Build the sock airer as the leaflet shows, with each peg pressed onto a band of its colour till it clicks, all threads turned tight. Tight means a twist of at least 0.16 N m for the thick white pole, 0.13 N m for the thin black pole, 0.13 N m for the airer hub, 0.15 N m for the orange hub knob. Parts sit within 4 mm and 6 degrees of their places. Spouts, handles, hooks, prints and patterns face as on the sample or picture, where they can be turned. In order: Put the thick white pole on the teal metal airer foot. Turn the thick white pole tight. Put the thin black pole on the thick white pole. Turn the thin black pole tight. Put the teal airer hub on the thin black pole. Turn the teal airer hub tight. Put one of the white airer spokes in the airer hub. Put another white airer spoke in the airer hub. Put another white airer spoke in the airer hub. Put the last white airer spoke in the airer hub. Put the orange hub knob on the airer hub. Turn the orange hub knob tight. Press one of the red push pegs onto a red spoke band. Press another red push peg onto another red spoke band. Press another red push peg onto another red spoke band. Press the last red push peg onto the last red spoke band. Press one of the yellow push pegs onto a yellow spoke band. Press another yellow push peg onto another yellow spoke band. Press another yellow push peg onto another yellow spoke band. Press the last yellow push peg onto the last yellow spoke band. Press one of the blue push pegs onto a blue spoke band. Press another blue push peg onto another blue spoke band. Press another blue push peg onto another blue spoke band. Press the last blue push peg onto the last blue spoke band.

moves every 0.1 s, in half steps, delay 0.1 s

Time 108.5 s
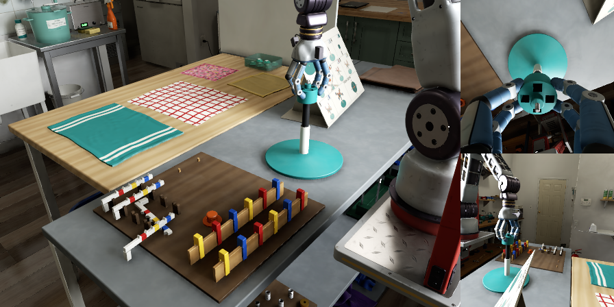C530 R553605522500600500593500536038t519474645i518527646m482527646r482473646e580483454

R501498501500536500500t499523492i500466486m500466486r500534486
R499498501500534500500t499522492m500467486r500533486
R500498500500534500500i500467487m500468487r500532487
R500498500500536500500t500521492i500468487
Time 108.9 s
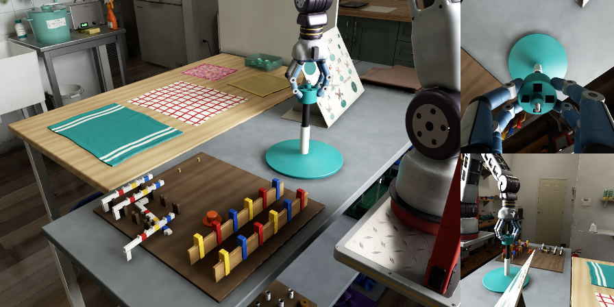C530 R553605522499600500599501510038t519473646i518527646m482527646r482473646e580483454

R500498500499536499500
R500498500499536499500t499521493i500469488m500469488r500531488
R500498500500534500500
R501498501500534500500
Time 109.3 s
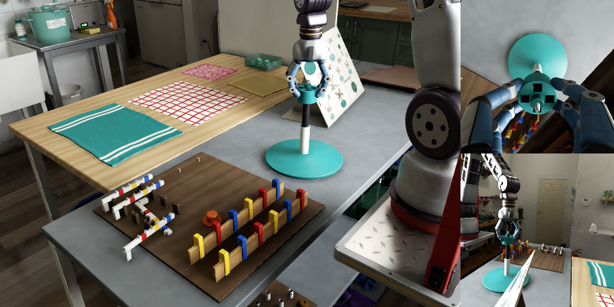C530 R553605522499600500598501481038t519473646i518527646m482527646r482473646e580483454

R500498500501536499500
R500498500501536499500
R500498500500526500500t500521493
R501498501499518499500m500470488
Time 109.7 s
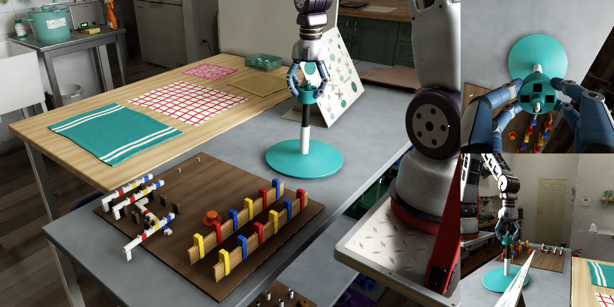C530 R553605522500600501592501461038t518473646i518527646m482527646r482473646e580483454

R500498500499514499500r500530488
R500500500500494500500
hold
hold
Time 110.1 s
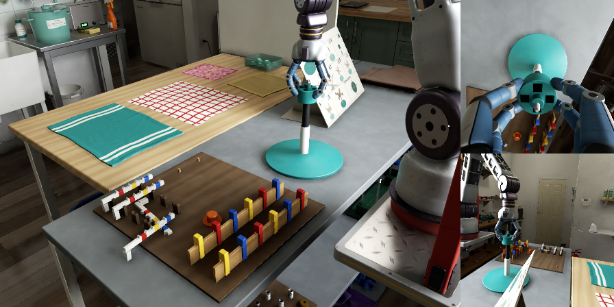C530 R553605522499600500591501459038t519473646i518527646m482527646r482473646e580483454

R500500500500500500500
hold
Rt500510497i500484496m500484496r500516496
R500498500t500501500i500499500m500499500r500501500
Rt500499500i500501500m500501500r500499500
R500498500
R500496500t500499500
Ri500500499m500501500r500500499
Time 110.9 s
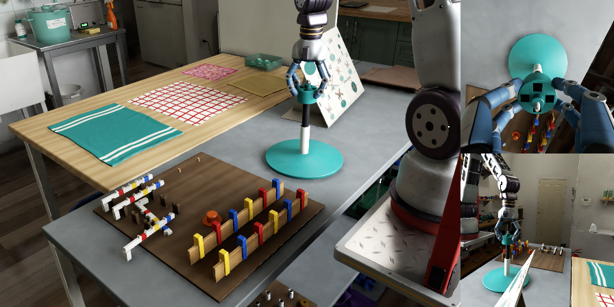C530 R553605522499600500591501459043t519471646i518530646m482529646r482470646e580483454

R500488500t500496500i500504500m500504500r500496500
R500476500t499493500i500507500m500507500r500493500
R500466500
R500464500i500503500r500497500
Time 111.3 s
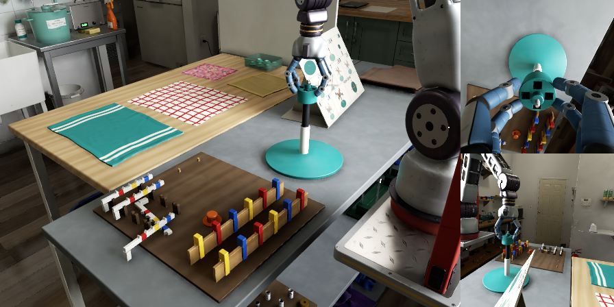C530 R553601522499600501591501459053t519466646i518534646m482534646r482466646e581482451

R500472500m500501500
hold
hold
hold
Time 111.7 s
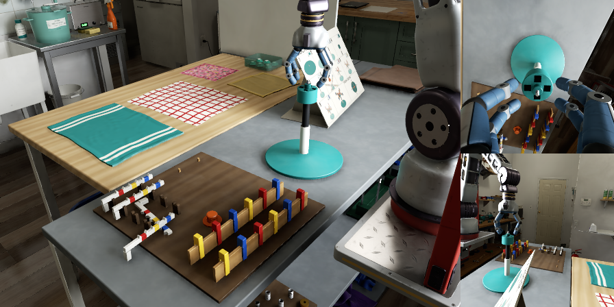C530 R553597522499600501591501459056t518464646i518536646m482536646r482464646e582481449

R497480497500494500500t500503500i500497500m500497500r500503500
R490462490500486500500t500507500i500493500m500493500r500507500
R469452472500476500500t500510500i500490500m500490500r500510500
R446460455500468500500t500510500i500489500m500489500r500510500
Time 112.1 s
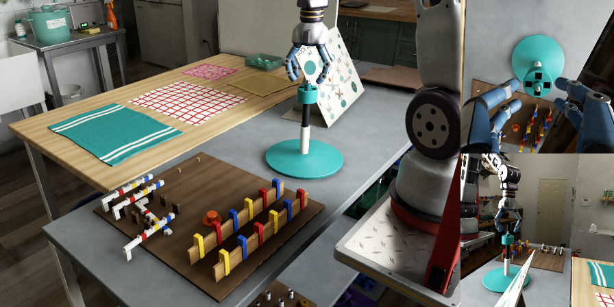C530 R552593521499600501593501463051t518467646i518534646m482534646r482467646e583480447

R427478435500458500500t500508498i500488497m500487497r500512497
R415498424500448500500t500500501i500501500m500500501r500500501
R407516418500442500500t500501501i500501501m500500501r500500501
R407526418500438500500t500505499i500492499m500492498r500508499
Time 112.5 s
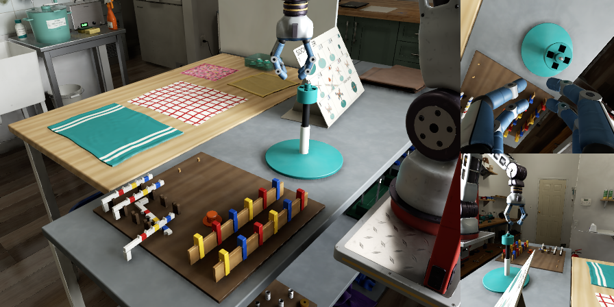C530 R538588509500600501600500492030t518477645i518522645m482521645r482478645e580478439

R408534419499434499500t500519493i500473490m500472489r500527489
R412536421497432500500t500500501i500500501m500501501r500499501
R411540422499430501500t500494502r500491503
R411544422499428501500
